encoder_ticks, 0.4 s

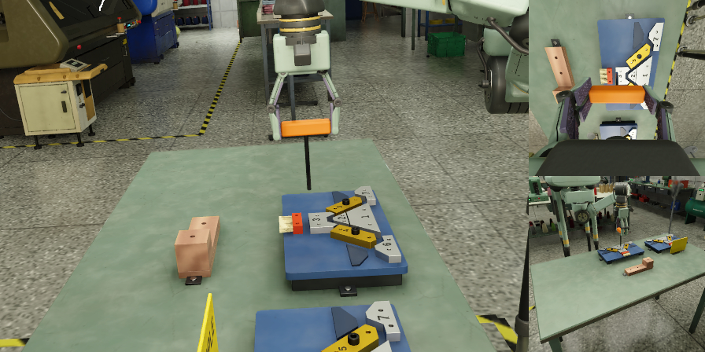R joints -81 113 71 109 -119 -99 56, 617 140 201, -1 0 -100, -100 1 1, 79. Torso joints 603. Base. Camera 632 1030 446, 6 -94 -34, -100 -4 -7
1129,3337,2853,3291,694,918,2680,79,603,0,0,2048

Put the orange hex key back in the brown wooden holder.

1178,3345,2897,3194,718,915,2245,68,603,0,0,2048
